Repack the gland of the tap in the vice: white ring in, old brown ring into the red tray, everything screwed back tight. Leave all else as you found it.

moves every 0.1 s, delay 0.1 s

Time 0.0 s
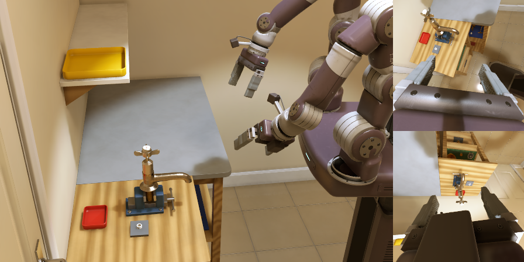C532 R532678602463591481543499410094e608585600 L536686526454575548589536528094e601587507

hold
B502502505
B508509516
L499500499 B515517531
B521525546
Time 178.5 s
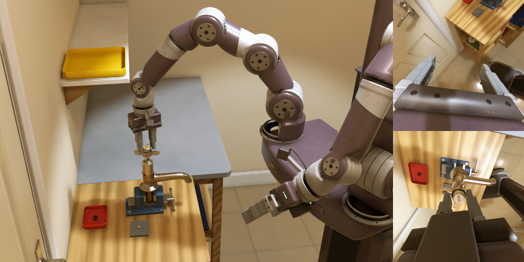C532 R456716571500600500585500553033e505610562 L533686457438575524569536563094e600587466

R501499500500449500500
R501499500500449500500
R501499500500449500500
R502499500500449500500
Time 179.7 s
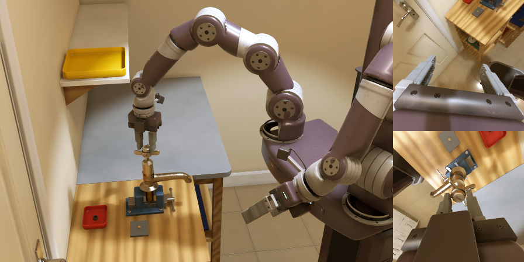C532 R456716571500600500402500522033e506610562 L533686457438575524569536563094e600587466

R501499500500448500500
R501499499500460500500
R501499499500481500500
hold
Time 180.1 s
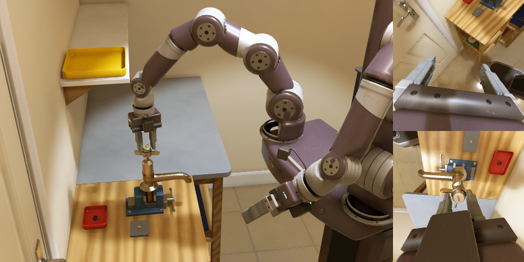C532 R456716571500600500409500459033e506610562 L533686457438575524569536563094e600587466

hold
R501499500500501500466
hold
hold
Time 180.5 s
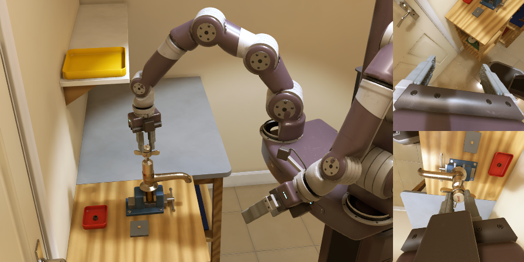C532 R456716571500600500409500458026e505610562 L533686457438575524569536563094e600587466

hold
hold
hold
R501499500500522501500
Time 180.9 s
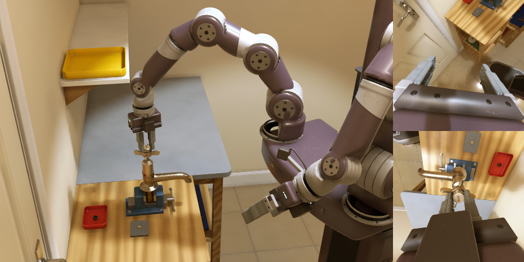C532 R456716571500600500409500458026e505610562 L533686457438575524569536563094e600587466

R501499500500543501500
R501499500500550500500
R501499500500551500500
R501499500500551501500
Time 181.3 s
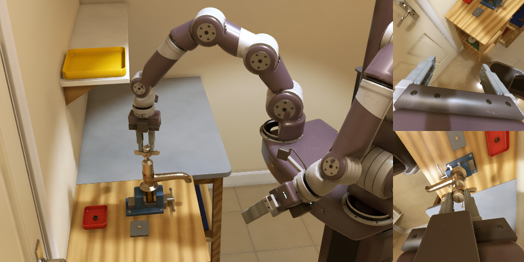C532 R456716571500600500402500518026e506610562 L533686457438575524569536563094e600587466

R501499500500551501500
R501499500500552500500
R501499500500551500500
R501499500501550500500
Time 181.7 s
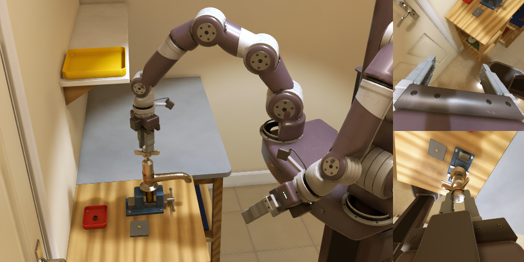C532 R456716571500600500436500577026e506610562 L533686457438575524569536563094e600587466

R501499500501551500500
R501499500500551500500
R501499500500552500500
R501499500501552500500
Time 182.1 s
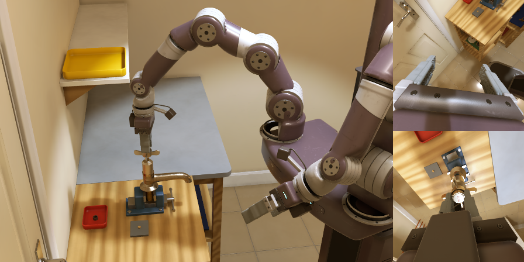C532 R456716571500600500518500598026e506611562 L533686457438575524569536563094e600587466

R501499500501551500500
R501499500501551500500
R501499500501551500500
R501499500500551500500
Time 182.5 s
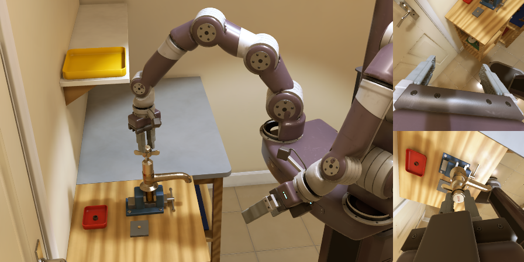C532 R456716571500600500582500557026e506611562 L533686457438575524569536563094e600587466

R501499500500551500500
R501499500500551500500
R501499500500552500500
R501499500500551500500
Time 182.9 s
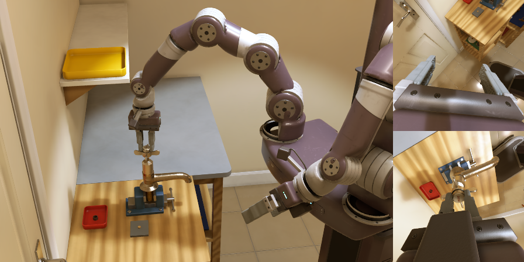C532 R456716571500600500598500482026e506611562 L533686457438575524569536563094e600587466

R501499500500551500500
R501499500500551500500
R501499500500551500500
R501499500500552500500
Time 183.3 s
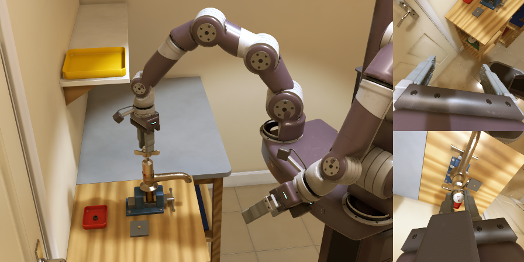C532 R456716571500600500557500418026e506611562 L533686457438575524569536563094e600587466

R501499500500548500500
R501499500500529500500
R501499500500510500500
hold
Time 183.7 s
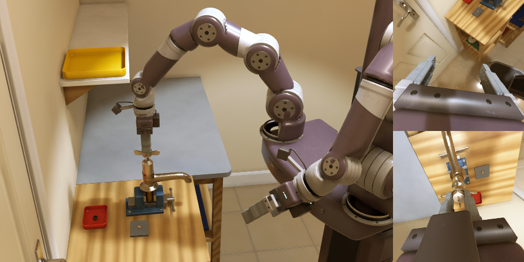C532 R456716571500600500506500400026e506611562 L533686457438575524569536563094e600587466

hold
R501499500500500500510
R501499500500500500508
hold
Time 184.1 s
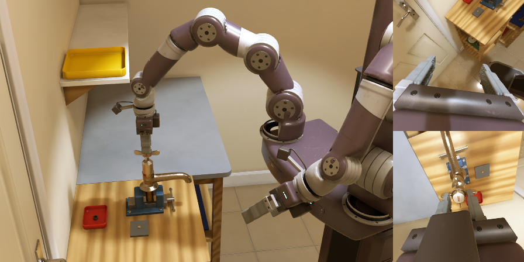C532 R456716571500600500504500400035e506611562 L533686457438575524569536563094e600587466

hold
R501499500500496500500
R501499500500478500500
R501499499500459500500
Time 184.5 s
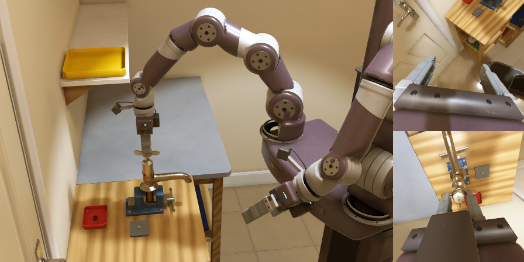C532 R456716571500600500511500401034e506611562 L533686457438575524569536563094e600587466

R501499499500450500500
R502499500500448500500
R502499500500449500500
R501499500500449500500
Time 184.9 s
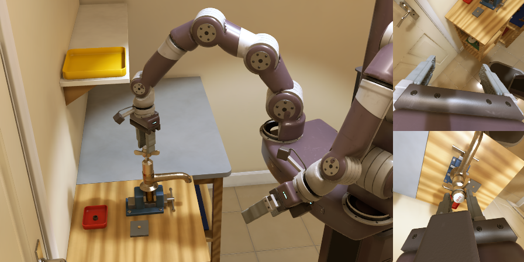C532 R456716571500600500576500435034e506611562 L533686457438575524569536563094e600587466

R501499500500448500500
R501499500500448500500e497497500 Le500501500
R501499499500449500500
R501499499500449500500
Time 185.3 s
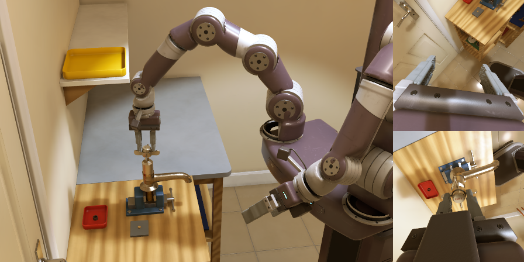C532 R456716571500600500600500508034e505610562 L533686457438575524569536563094e600587466

R501499500500449500500
R501499500500449500500
R501499500500448500500
R501499500500449500500
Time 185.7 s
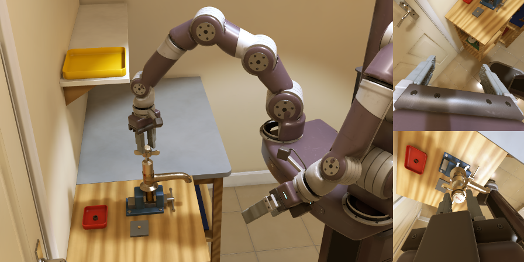C532 R456716571500600500572500569034e505610562 L533686457438575524569536563094e600587466

R501499500500449500500
R501499500500449500500
R501499500500449500500
R501499499500448500500
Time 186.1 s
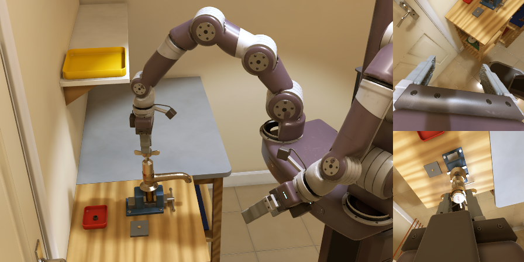C532 R456716571500600500492500600034e505610562 L533686457438575524569536563094e600587466

R501499499500449500500
R501499500500449500500
R502499500500449500500
R502499500501449500500
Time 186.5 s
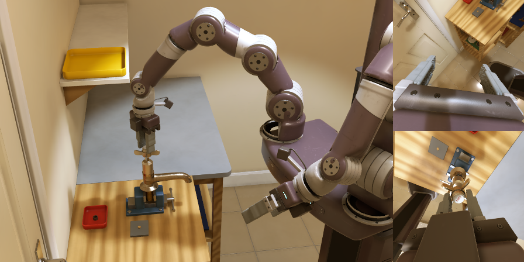C532 R455716571500600500424500565034e505610562 L533686457438575524569536563094e600587466

R501499500501448500500
R501499499500448500500
R501499499500449500500
R501499500500453500500
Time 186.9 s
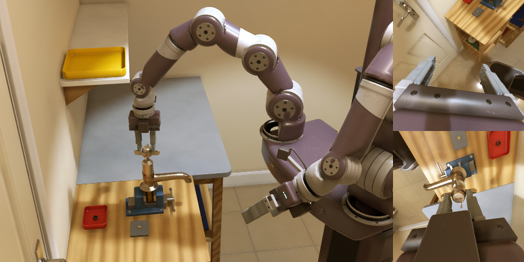C532 R456716571500600500400500492034e505610562 L533686457438575524569536563094e600587466

R501498500500470500500
hold
hold
hold
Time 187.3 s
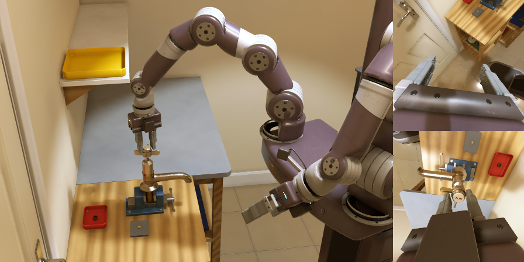C532 R456716571500600500410500457034e505610562 L533686457438575524569536563094e600587466

R501499500500500500466
hold
hold
hold
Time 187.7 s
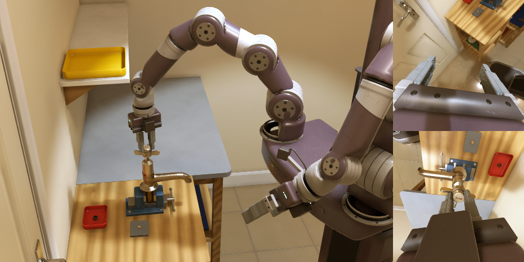C532 R456716571500600500410500457026e505610562 L533686457438575524569536563094e600587466

hold
hold
R501499500500522500500
R501499500500545501500
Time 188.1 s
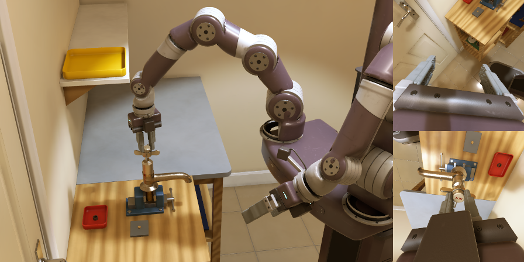C532 R456716571500600500408500461026e505610562 L533686457438575524569536563094e600587466

R501499500500552501500
R501499500500552501500
R501499500500553501500
R501499500500552501500
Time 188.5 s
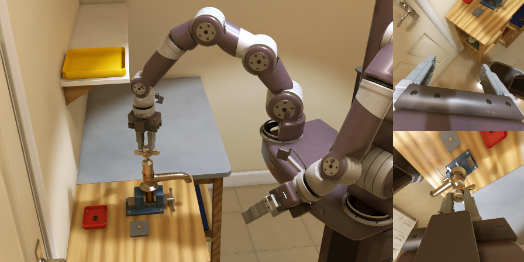C532 R456716571500600500404500529026e505610562 L533686457438575524569536563094e600587466

R501499500500552501500
R501499500500553500500
R501499500500553500500
R501499500501552500500
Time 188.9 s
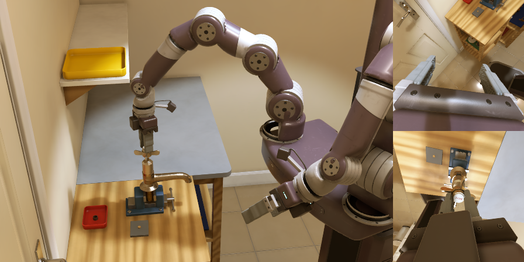C532 R456716571500600500464500593026e505610562 L533686457438575524569536563094e600587466

R501499500501553500500
R501499500500553500500
R501499500500552500500
R501499500501552500500
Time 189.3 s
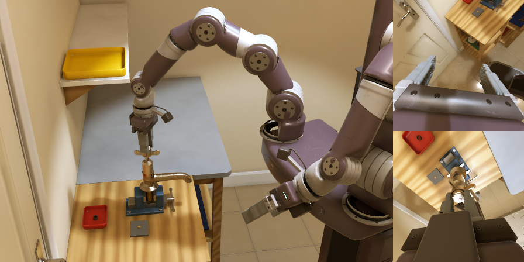C532 R456716570500600500542500591026e505610562 L533686457438575524569536563094e600587466

R501499500501553500500
R501499500501553500500
R501499500500553500500
R501499500500552500500
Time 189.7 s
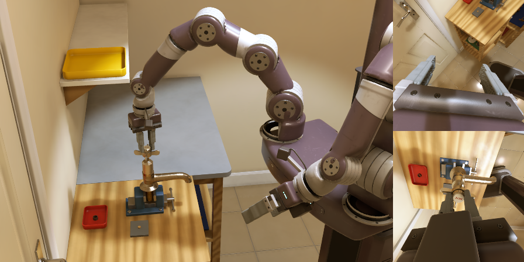C532 R456716570500600500595500532026e505610562 L533686457438575524569536563094e600587466

R501499500500552500500
R501499500500552500500
R501499500500546500500
R501499500500539500500
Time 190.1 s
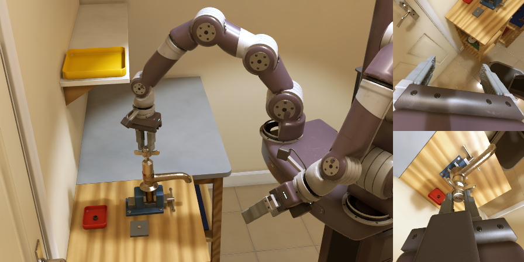C532 R456716570500600500590500456026e505610562 L533686457438575524569536563094e600587466

R501499500500532500500
R501499500500526500500
R501499500500522500500
R501499500500517500500
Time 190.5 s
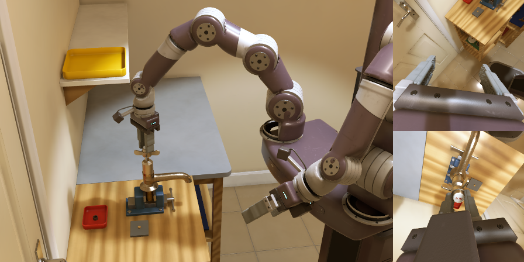C532 R456716570500600499561500421026e505610562 L533686457438575524569536563094e600587466

R501499500501510500500
hold
hold
R501499500500501500512
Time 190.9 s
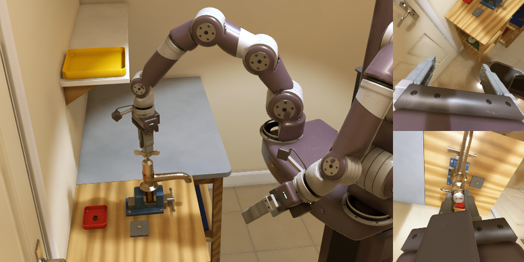C532 R456716571500600500551500414025e505610562 L533686457438575524569536563094e600587466

hold
hold
hold
hold
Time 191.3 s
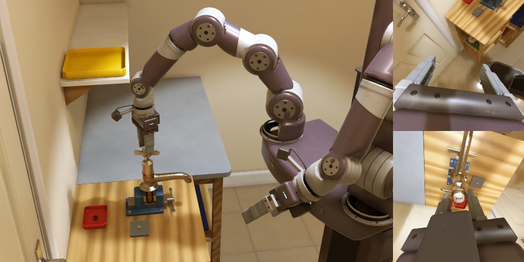C532 R456716571500600500551500414037e505610562 L533686457438575524569536563094e600587466

hold
R501488500500500500522
R502477500500500501500
R504473499500500503500
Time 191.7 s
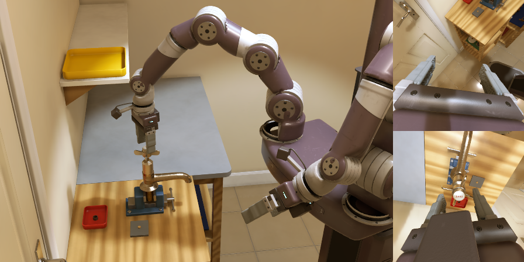C532 R455713571500600500551500414059e506609562 L533686457438575524569536563094e600587466

R507473498501500505500
R512477498501500508500
R517481497502500511500
R519486497502500513500
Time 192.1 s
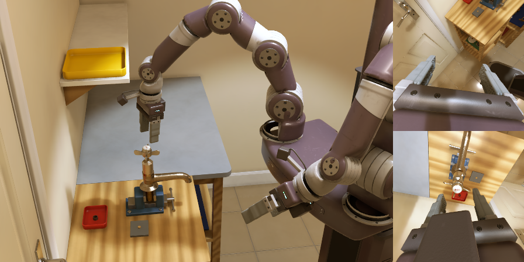C532 R459702570490599501550506414059e515601560 L533686457438575524569536563094e600587466

R519490497502500514500
R516493497502500511500
R511495498501500507500
R505498499500500504500
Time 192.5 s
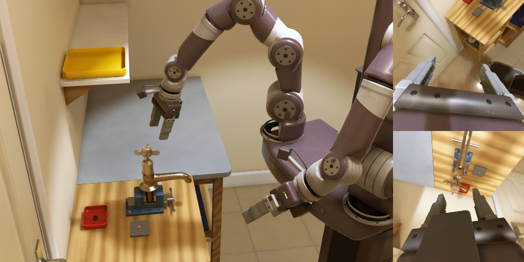C532 R466699569473596505548518414059e530594558 L533686457438575524569536563094e600587466

hold
R501500500
R501499500
hold
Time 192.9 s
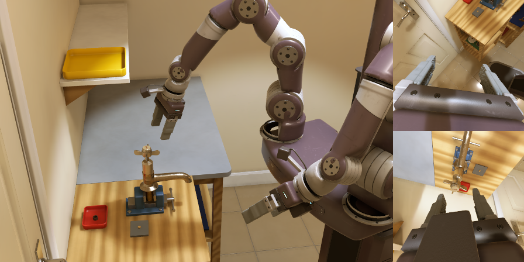C532 R467698569469595505548519414059e532593558 L533686457438575524569536563094e600587466

hold
hold
hold
hold
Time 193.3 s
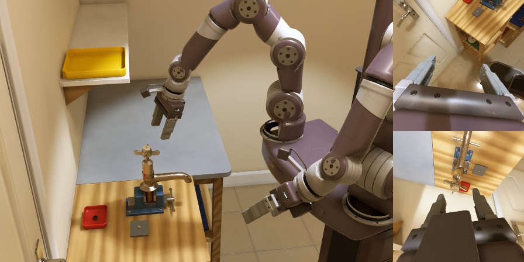C532 R467698569469595505548519414059e532593558 L533686457438575524569536563094e600587466

hold
hold
hold
hold
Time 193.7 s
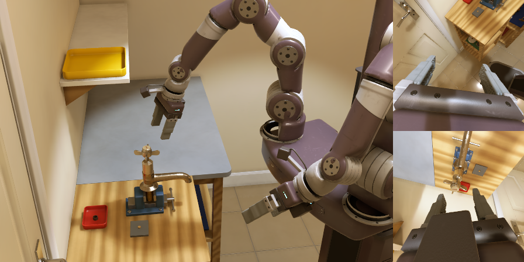C532 R467698569470595505548519414059e532593558 L533686457438575524569536563094e600587466

hold
hold
hold
hold
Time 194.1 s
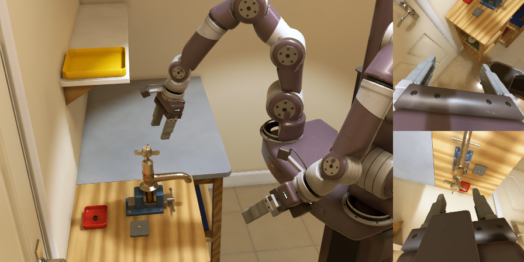C532 R467698569470595505548519414059e532593558 L533686457438575524569536563094e600587466

done
